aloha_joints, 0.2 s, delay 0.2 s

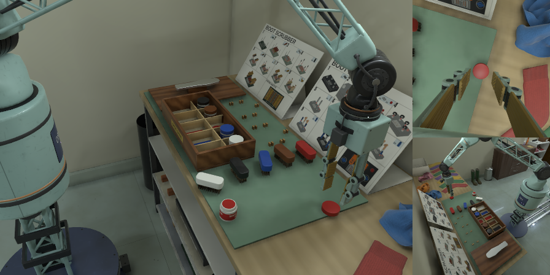R joints 34 61 74 0 45 -41, 825 -530 889, 0 0 -100, 12 -99 0, 56. Torso joints 222. Base. Camera 229 -1028 1525, 32 76 -56, 92 -39 0
[0.587, 1.065, 1.287, -0.005, 0.790, -0.708, 0.32, 0.222, 0.000, 0.000, 0.000]

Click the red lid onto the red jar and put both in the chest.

[0.587, 1.112, 1.284, -0.004, 0.745, -0.708, 0.37, 0.222, 0.000, 0.000, 0.000]
